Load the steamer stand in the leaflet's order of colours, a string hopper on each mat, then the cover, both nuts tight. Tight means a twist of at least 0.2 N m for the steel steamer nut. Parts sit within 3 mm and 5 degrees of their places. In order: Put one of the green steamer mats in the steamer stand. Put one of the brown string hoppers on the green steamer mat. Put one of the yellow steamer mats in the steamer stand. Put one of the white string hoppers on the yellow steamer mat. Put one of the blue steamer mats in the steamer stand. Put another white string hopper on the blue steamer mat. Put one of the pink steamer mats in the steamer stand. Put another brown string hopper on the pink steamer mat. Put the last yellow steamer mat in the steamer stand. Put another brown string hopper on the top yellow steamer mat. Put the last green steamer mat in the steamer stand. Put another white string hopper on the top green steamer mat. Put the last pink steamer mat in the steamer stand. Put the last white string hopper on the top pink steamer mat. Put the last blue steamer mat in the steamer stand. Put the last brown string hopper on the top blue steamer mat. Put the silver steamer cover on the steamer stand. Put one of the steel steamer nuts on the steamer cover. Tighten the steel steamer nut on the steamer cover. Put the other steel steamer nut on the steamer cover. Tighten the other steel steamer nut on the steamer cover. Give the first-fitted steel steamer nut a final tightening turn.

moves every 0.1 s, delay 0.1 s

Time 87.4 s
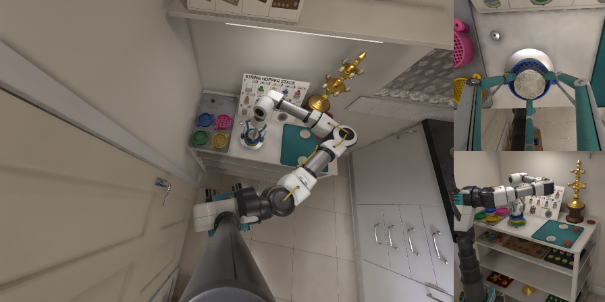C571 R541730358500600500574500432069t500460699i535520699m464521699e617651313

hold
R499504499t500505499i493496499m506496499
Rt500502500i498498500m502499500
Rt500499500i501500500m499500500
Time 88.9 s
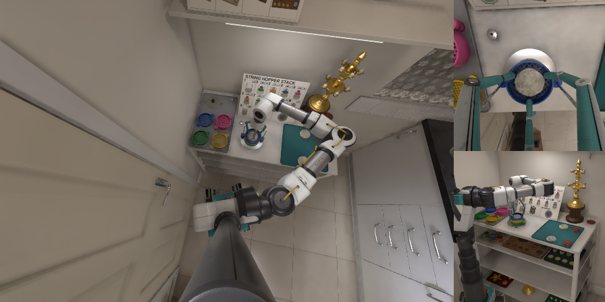C571 R541733358500600500574500432076t500456699i539522699m461522699e617652313

R499460498
R499447498e502482498
R499437499e501478497
R497432500500499500500
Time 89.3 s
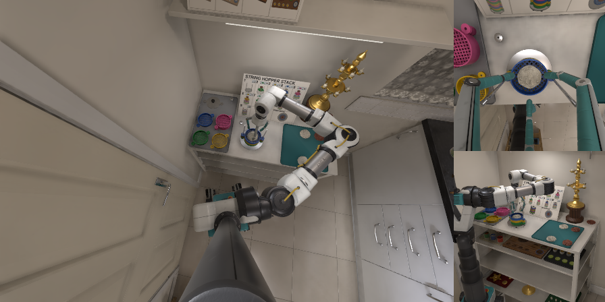C571 R541720358499600500574501432077t500456699i539522699m461522699e618648312

R494434501500497499500t500497500i502502500m498501500
R486446507499493499500t500491500i507504500m493504500
R477461513500489499500t500487500i512507500m489507500
R466477520500483500500t500484500i514508500m486508500
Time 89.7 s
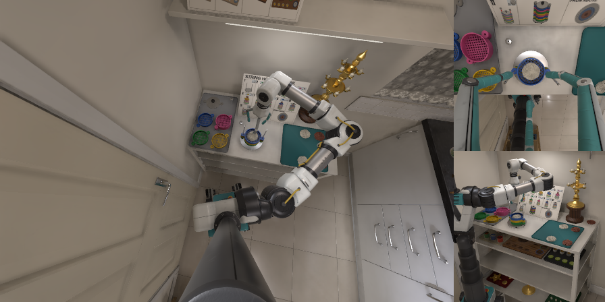C571 R539700360500600500576500436088t500449700i543525700m457525699e615641314

R458489526500479500500t500487500i512507500m488507500
R454497529500477500500
R451503530500476500500
R451510530500475500500e457498530
